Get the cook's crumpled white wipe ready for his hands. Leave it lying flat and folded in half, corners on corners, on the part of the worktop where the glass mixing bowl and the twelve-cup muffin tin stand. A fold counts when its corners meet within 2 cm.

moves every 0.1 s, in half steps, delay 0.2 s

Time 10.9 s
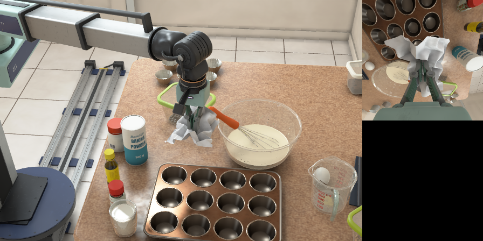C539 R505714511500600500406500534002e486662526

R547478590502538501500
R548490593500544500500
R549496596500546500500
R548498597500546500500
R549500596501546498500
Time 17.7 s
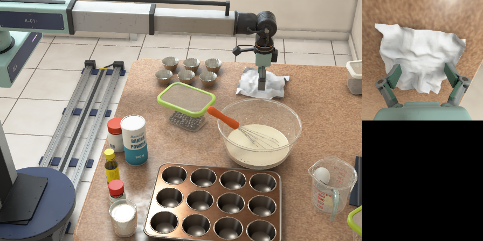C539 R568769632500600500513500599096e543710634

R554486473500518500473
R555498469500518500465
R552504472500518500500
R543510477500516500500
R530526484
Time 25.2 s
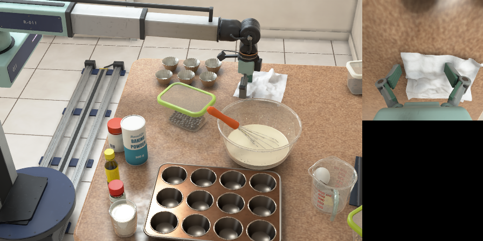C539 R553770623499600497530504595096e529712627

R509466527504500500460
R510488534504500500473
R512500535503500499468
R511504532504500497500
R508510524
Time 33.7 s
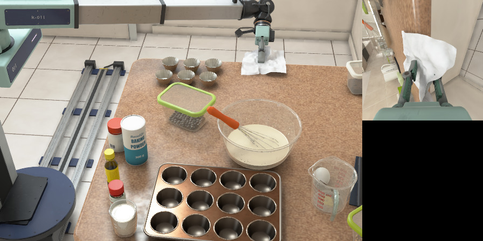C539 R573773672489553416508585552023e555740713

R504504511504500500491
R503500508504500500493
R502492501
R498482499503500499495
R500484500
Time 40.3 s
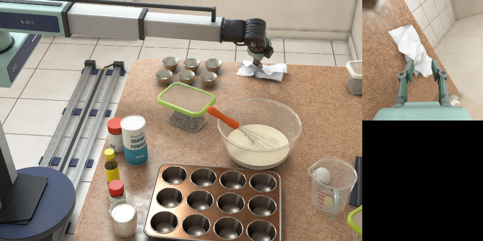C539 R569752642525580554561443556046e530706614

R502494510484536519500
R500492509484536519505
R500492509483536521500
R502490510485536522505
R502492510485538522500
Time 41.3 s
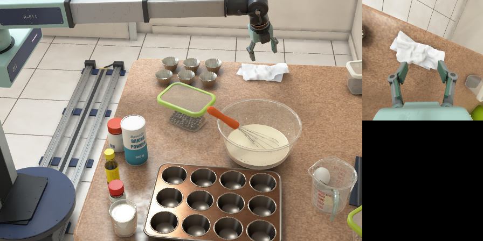C539 R570748646517596520595478521073e534695635

R500492509483536521500
R499492511485536522503
R500492509487532518500
R501494507488526514500
R500496504493516510500
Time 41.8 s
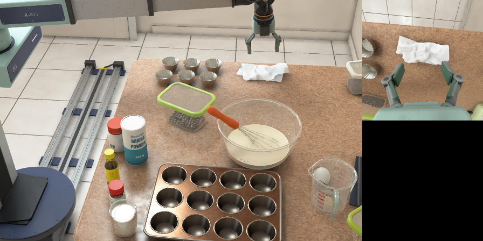C539 R569746648505600505600495496084e541691645

hold
hold
hold
R503502495502490496496
R507506490506482492489
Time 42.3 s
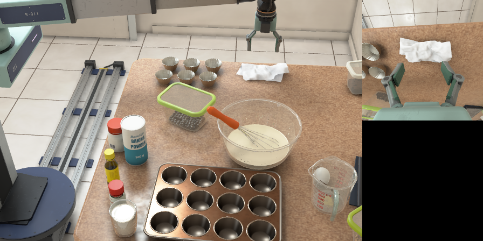C539 R570746648500600500599500487084e545690648

R511508483510472489500
R512510481512466486494
R512510479512462484500
R513512478513460482494
R513510478513460482500
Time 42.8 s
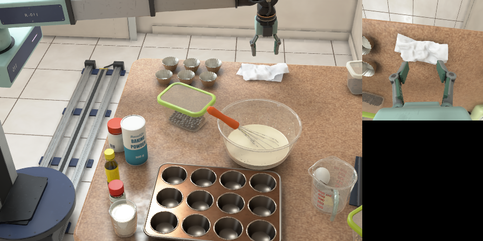C539 R571747646506600506600494504067e543691644

R515510478513460482494
R513510478513460482500
R513512478515460483494
R512512479514460485500
R513512478512460484493
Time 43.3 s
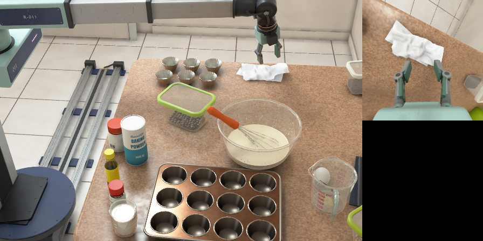C539 R574749641515597520592479532051e541695633

R512510479512460484500
R512510479513460482494
R513510478515460483500
R513510478515460483494
R513512478513460482500
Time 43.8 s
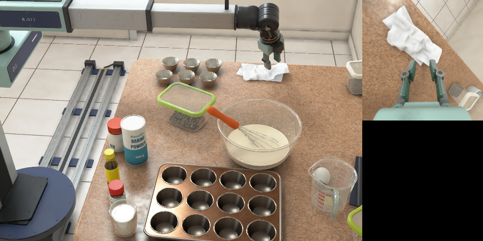C539 R577752636519592534576464555034e541699622

R513512478512460484494
R512512479512460484500
R512510479512460484493
R511510479513460482500
R511510479515460483496
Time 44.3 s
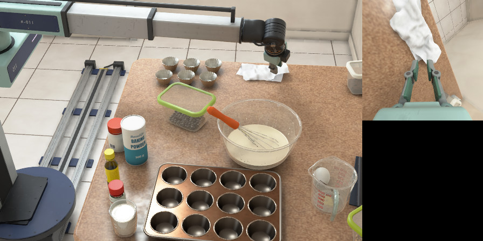C539 R580754632518586548554451569021e545705610

R512512481515460483500
R512512481512460484493
R511514483512460484500
R508516488514462485500
R506530496520472487500
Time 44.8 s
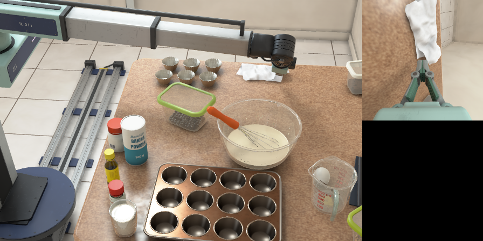C539 R582756628511578562522438575000e551711599

R507542504522484491500
R505548512522494495500
R505544513521498497500
R503528513
hold
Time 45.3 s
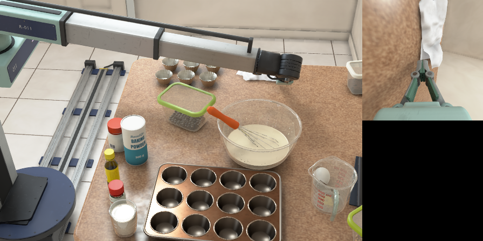C539 R584764628506567574505426567000e556722592

hold
R500500500
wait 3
R502500505504500500500
R503500513512500499500
R506500519516500499500
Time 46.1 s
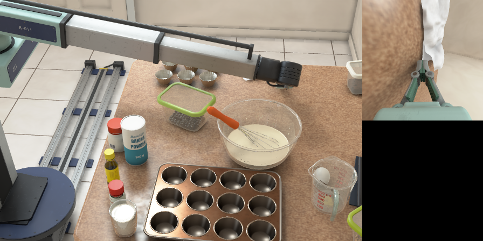C539 R584767629506564577505423564000e556728591

R507500521518500500500
R506502519513500500500
R503506517
R502510514500500500500
R501510512496500500513
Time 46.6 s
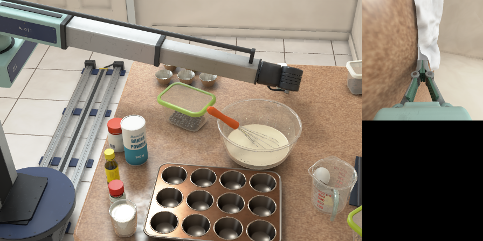C539 R585767633506556583504417556000e558732592

R500506509494500499500
R499498506496500500523
R499492506
R502496505500500500517
R503492508
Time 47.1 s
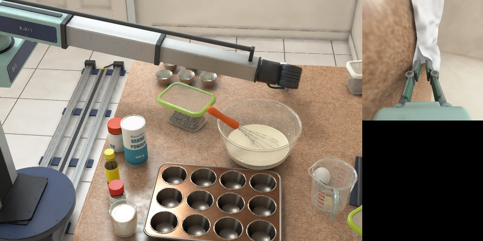C539 R585767635506558582504418557022e558732594

R501490507500500500510
R502488510497500501500
R501492512493500501510
R502490514491500500500
R500494513488500501500
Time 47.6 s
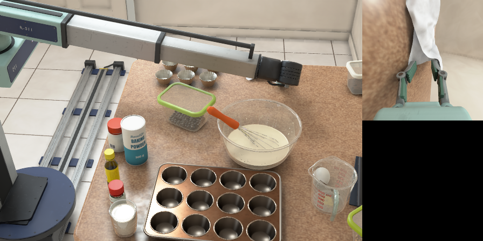C539 R585765636506558581504419558045e558730596

R501494512
R500494509
hold
hold
hold
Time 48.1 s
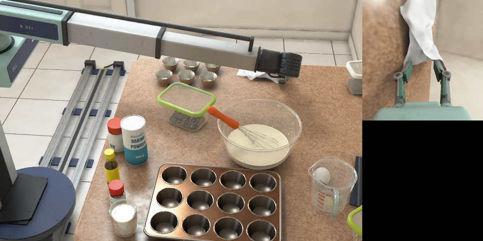C539 R586763639506563578505422562053e558726600

hold
hold
R501502503493500501503
R502504505487500500508
R502504510479500501500
R502506510475500501507
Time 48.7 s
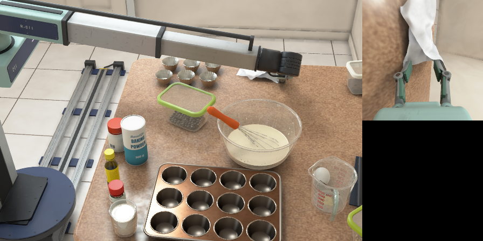C539 R586763639506563577505423563053e558725600

R502506514472500502500
R501506516470500503507
R502506519468500502500
R502508519465500503507
R503510521465500503500
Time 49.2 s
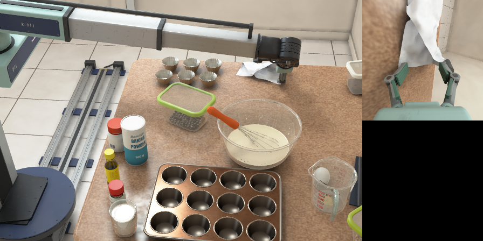C539 R586764642505578563506437577075e559719609

R501514521462500504506
R502516519462500504500
R502518519461500503503
R503520517461500503500
R501520516461500503500
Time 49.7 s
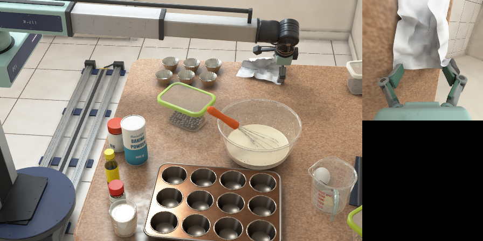C539 R586766646503591542507458590090e560714625

R501520512463500502500
R500520509468500502500
R500516504
hold
hold
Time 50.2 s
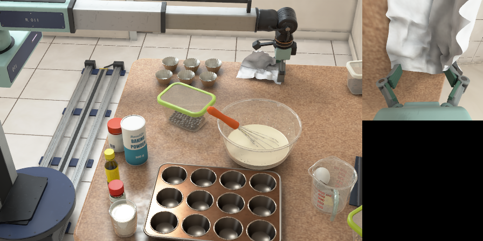C539 R586770649501599513508487599094e561713641

hold
hold
hold
hold
hold
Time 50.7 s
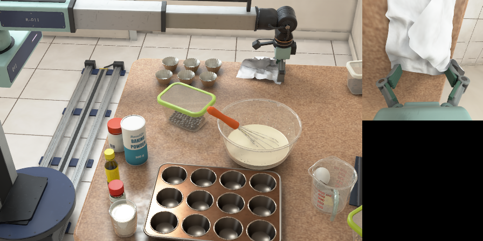C539 R586771649501600510508490599094e561713644

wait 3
R496506485
R491506469
R485506450
R483504440
R482502437
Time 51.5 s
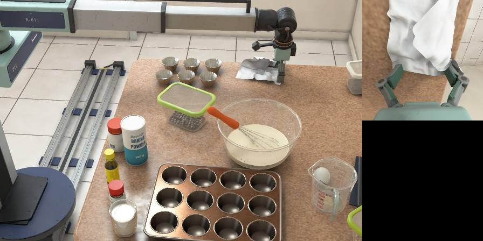C539 R586771646501599510508490599093e560713642

R484496438
R493474456500500500500
R503448477500500500490
R509422487493504501490
R506410483487508503473
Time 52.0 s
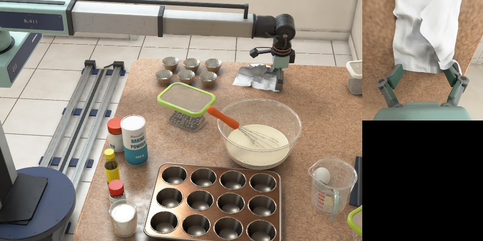C539 R583769634501599511508489599093e557713631

R490410475484508501500
R467420463484508501464
R437448451
R415476447495504502466
R404506459499508502500
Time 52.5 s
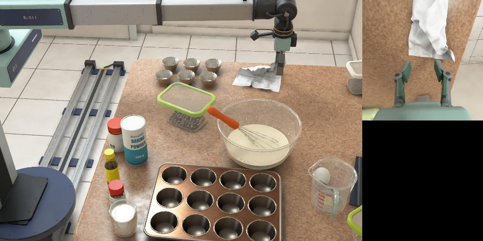C539 R580751629501600502512498599045e556696631

R408522479500514500483
R424530496500516500500
R445528504500514500500
R469520505
hold
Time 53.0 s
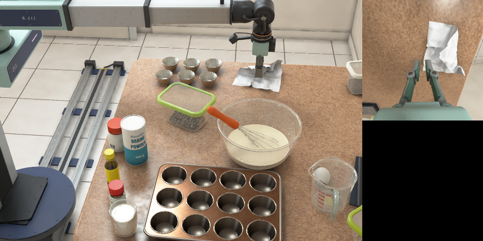C539 R562753623501600501520499598014e538696625

R497502501499502502500
hold
hold
R500500500
R502502501504500497500
